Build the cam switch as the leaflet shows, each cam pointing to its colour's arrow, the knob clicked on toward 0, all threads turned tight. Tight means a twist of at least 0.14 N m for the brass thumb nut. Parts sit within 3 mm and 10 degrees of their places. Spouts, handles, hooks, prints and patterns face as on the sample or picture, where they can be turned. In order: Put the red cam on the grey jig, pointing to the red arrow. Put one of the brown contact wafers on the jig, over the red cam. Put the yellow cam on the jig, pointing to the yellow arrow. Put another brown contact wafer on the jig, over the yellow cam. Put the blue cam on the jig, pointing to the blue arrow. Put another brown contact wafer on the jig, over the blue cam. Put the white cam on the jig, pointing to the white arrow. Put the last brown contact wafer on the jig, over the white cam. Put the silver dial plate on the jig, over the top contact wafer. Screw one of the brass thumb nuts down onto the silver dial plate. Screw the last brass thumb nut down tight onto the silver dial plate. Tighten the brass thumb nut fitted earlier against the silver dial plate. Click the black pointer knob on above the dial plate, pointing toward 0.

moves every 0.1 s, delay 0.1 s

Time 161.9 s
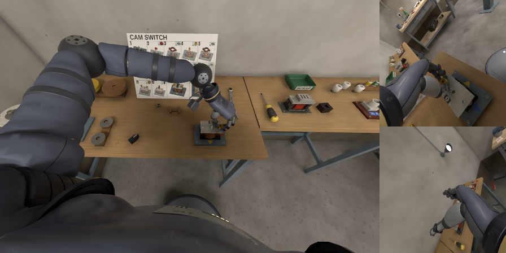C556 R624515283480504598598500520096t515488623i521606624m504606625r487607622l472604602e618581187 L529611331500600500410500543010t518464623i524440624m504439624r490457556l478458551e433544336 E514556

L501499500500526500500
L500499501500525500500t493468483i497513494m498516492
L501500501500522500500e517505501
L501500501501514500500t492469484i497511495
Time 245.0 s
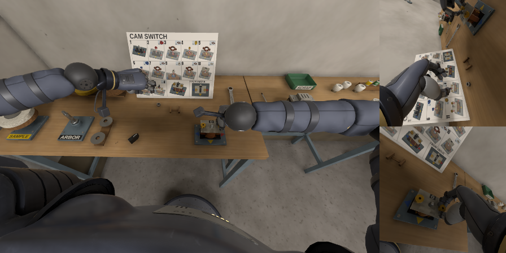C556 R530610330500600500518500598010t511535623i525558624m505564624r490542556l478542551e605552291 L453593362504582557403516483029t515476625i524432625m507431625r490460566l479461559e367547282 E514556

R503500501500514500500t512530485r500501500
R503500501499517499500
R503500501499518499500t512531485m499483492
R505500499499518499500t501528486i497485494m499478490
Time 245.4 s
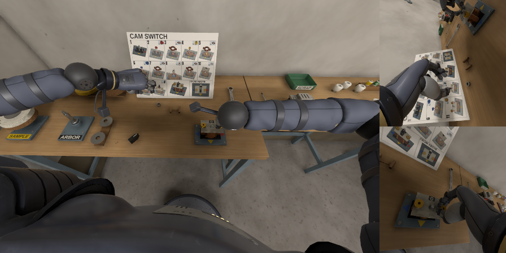C556 R529610331499600500533500594005t522540622i524556624m506565625r490543556l478542551e601554294 L453593362504582557403516483029t515476625i524432625m507431625r490460566l479461559e367547282 E514556

R504499495500516500500t495519490m499484493e488502507
R503500494500510500500m499485493e493500504 L502498497
R502500494t494516492m499486494
Rt493512494i497486494m500487494
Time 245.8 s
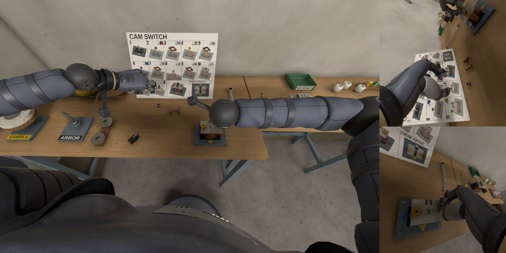C556 R530611331500600501553499585000t527552618i524557625m506560624r490543556l478542551e596555297 L453594362504582557403516483029t515476625i524432625m507431625r490460566l479461559e367547281 E514556

Rt492509497i497487496m499489496
R501500494t494506498i498488496m498490496
R501497494t493499501i499493498m499494498r500499502l500499501e499493501
R502493494t490485504i500503499m500502499r500496504l501498505e499487501
R501489494t489475506i500510500m500508501r500498508l500499505e500484501
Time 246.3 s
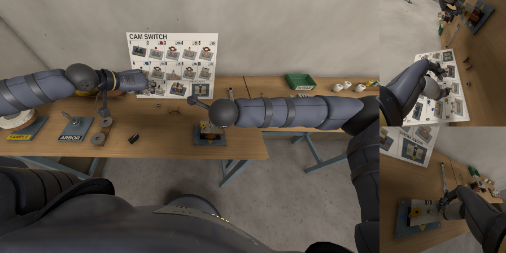C556 R530610331500600501554499584000t527551619i523558626m506560625r490543557l478542551e596554297 L453594362504582557403516483029t515476625i524432625m507431625r490460566l479461559e367547281 E514556

R501487494t488473505i501510500m500509500r500499507l501499507e501486500
R501490495t486476504e500490500
R501492500499500500500t495492500i500503500m500502500r500500502l501499503
R500497501t499500500r500500501
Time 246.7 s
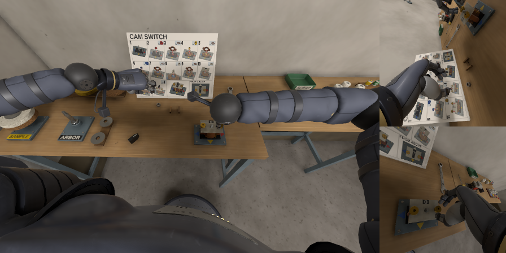C556 R530605330500600501553499585029t515524625i524568625m506569625r490540565l479540559e596549298 L453593363504582557403516483029t515476625i524432625m507431625r490460566l479461559e367547282 E514556

Rr500500501
Rt501502500
Rt501501500
hold
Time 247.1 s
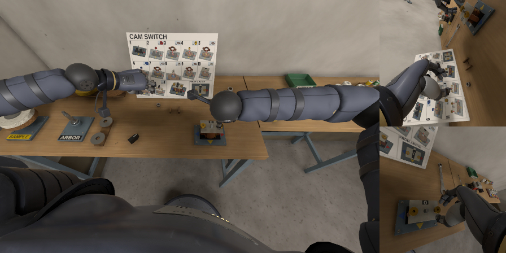C556 R530605330500600500553500585030t514524625i524569625m506569625r490540566l479539560e596548298 L453593362504582557403516483029t515476625i524432625m507431625r490460566l479461559e367547282 E514556

hold
R502493502501499500500 L496502493497504503500i500499500m500499500
R506485504502498499500 L492504483493509506500
R516480510503497498500 L487505472489515509500
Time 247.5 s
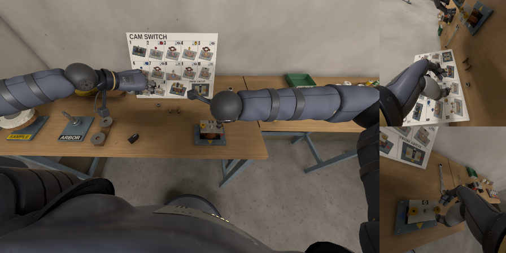C556 R530604331500600500553500585029t515524625i524569625m506569625r490540566l479539560e596547297 L452594361504583556402514485029t515476625i524431625m507431625r490460566l479461559e367547281 E514556

R527479516505495496500 L483508463485521512500
R540480518507492495500 L482512457482526513500
R549482517508491494500e540486466 L481515455481528512500
R555484513509491493500e541487459 L481519456481529510500
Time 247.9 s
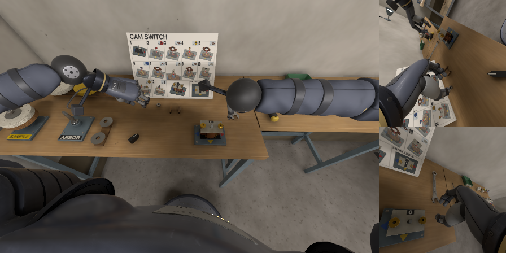C556 R541595337505600508546491588029t515524625i524569625m506569625r490540566l479539560e606542291 L445598346503593537401498513030t515476625i524431625m507430625r490460566l479461559e366548278 E514556

R556485507509491492500 L482523459481529508500
R557487500508491492500 L485527469482526506500
R557489495508492492500 L490528479485521504500
R557491489508492492500e534505434 L495524489490514503500
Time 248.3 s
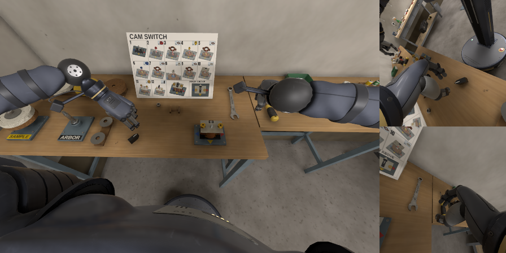C556 R566588341514597521531475592029t515524625i524569625m506569625r490540566l479539560e623539271 L438607328502599510415496553030t515476625i524431625m507430625r490460566l479461559e367548282 E514556

R557492485508491492500e526506430 L498518496495508502500
R556492481507492491500 L499509499498503501500
R555492478507492491500 L499503499
R551493479506492492500
